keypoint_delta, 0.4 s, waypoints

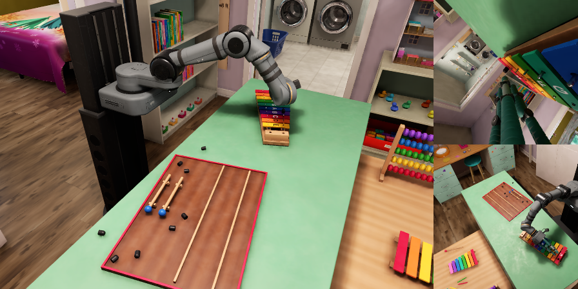R 287 577 1256, 15 33 93, -12 94 -32, 20. Base. Camera 665, 1 58 81, 100 -2 0

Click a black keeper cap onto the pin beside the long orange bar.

R414471393502575472476559456 B500500500
